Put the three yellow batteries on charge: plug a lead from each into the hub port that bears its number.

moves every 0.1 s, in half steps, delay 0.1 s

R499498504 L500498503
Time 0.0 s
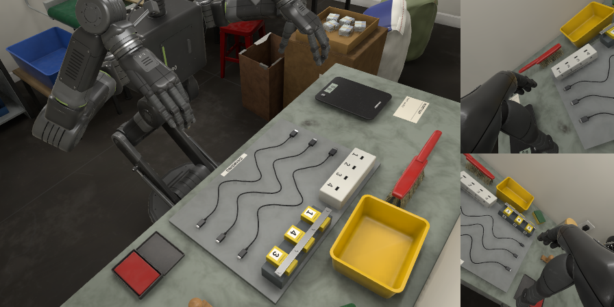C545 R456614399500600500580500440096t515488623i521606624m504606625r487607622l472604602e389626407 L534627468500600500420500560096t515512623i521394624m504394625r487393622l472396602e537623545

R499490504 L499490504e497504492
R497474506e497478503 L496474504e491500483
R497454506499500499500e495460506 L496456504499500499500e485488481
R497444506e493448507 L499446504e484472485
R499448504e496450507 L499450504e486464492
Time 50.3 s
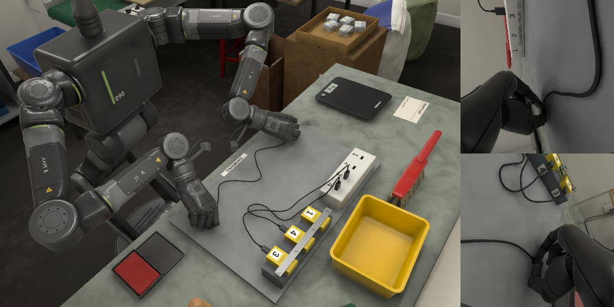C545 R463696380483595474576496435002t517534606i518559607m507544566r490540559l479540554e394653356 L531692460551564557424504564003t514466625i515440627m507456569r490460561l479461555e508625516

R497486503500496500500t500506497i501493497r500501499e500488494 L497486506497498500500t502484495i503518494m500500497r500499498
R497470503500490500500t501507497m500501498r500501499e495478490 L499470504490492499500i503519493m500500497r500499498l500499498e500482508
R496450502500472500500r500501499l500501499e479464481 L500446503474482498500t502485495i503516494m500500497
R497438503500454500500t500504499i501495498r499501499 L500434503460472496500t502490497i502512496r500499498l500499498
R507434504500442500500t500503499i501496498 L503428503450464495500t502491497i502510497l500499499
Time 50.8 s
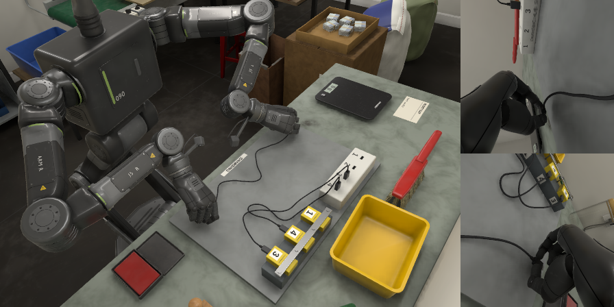C545 R463689380486595472584497445002t518534606i518558608m507545564r490542557l478541552e392649354 L531685461547570553419511557003t514466625i516441626m507455564r490459558l478459552e509623518

R524438506500438500500t500504498i501495498 L510428498445460495500m500500501r500498500
R551460509501440499500t500505498 L528442485445460495500t501490497i501509497l501500501e501496514
R575478510501444499500t501506497i501494497r500501499 L546458471445460495500e500502497
R588492514501450499500t501507497i501493496l500500499 L561472455445460495500e501512482
R590496512500452500500t501508497 L567480448445460495500t502489497i502511497r499500500e499520469
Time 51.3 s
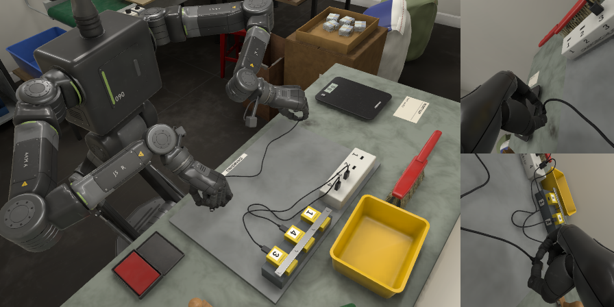C545 R475679382501595469600497493002t517534606i518558608m507545563r490543556l478542552e387642350 L537672456535589529407532516004t514467625i516441626m507456565r490457558l479459552e509621523

R590500515500452500500i502492496m500500499 L573484445446460494500t502488497i502512497e499524463
R588496514500454497500 L573484445445462492500t502486496i502514496m500500499r500500499l500500499e497522459
R587502515500454497500 L570488445445462492500t502485496i502515495e496524458
R591498513500452497500 L571484443445460492500t502484495i503517494e492522449
R591500513501452499500 L570486445445460492500t502482494i503518493m500499499r500499499e491520440
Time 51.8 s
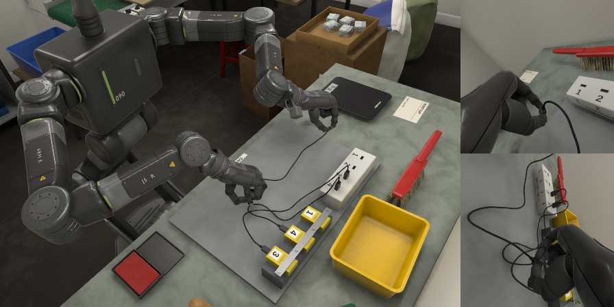C545 R498679385513595471594497533002t518534606i520558608m507545562r490543556l478542551e398640354 L555669440535594496411531467003t514467625i515441627m507455564r490457557l478459552e508627514

R590502512501454499500 L570488445443460494500t502483494
R582506508501452499500 L562498451443462494500
R571514500500452500500 L549512458446462494500i503517494
R553524489499456499500 L533526473453466492500
R538530483500460497500 L518534484460472493500
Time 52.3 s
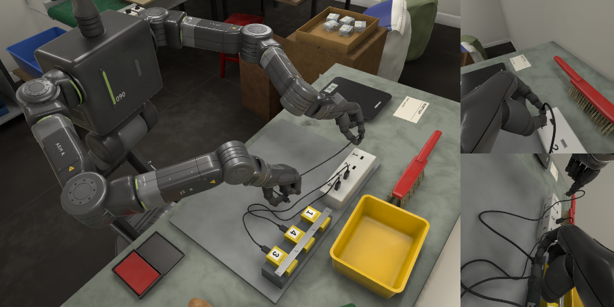C545 R519681386523595480573497568002t518534606i520558608m507545562r490543556l478542551e415640362 L571669426544583467430509429004t514467625i516442626m507454563r490457556l478459551e505632500

R523522481500474497500 L505534494476484497500
R516510485499486499500 L501526499489494498500t502487497i502513496
R510500493499496499500t501506497i500493496 Lt502491498i501509497
R503498497t501504498i500495497 L497504503m500501501r500501500
Rt501503499i500496498m500500501l501500501 Lt502490497r500501501l500500501
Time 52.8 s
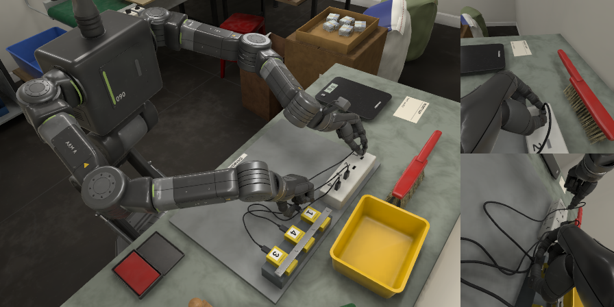C545 R525685382527595484562496579002t518534606i519558608m507545562r490543556l478542551e422643369 L573675425550577460438499422004t514467625i516441626m507454563r490457556l478459551e503638497

Rm500500502r500500501
Rt500503498
Rr500499501
hold
R496498502
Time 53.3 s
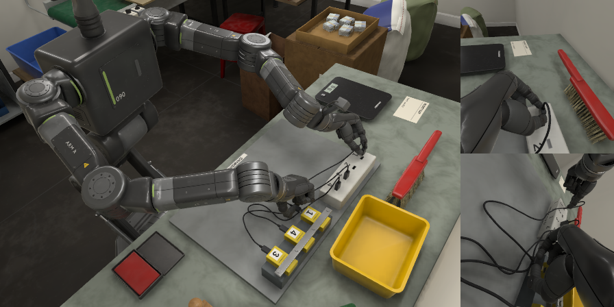C545 R525685382527595484562496579002t518534606i519558608m507545564r490543557l478542552e422643369 L573676425550577460438499422004t514467625i515441626m507455564r490458557l478459552e503639497

hold
hold
hold
R501496499 L499500499
R504496496 L499504499
R507496495 L499508499
